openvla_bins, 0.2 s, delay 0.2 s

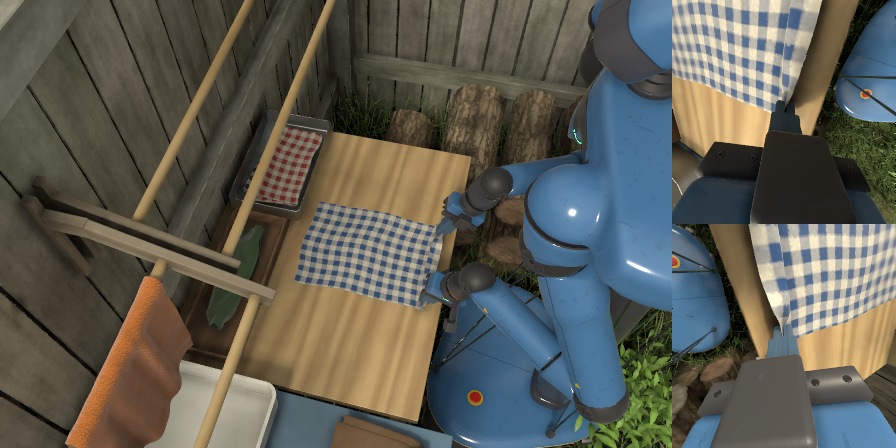R 271 15 1623, -43 49 76, -88 -43 -21, 2. L 216 176 1526, -35 26 90, 88 43 22, 2. Base. Camera 1423, -5 -53 -85

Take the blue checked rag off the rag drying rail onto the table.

128 128 128 128 128 128 1 128 128 128 128 128 128 1 128 128 128
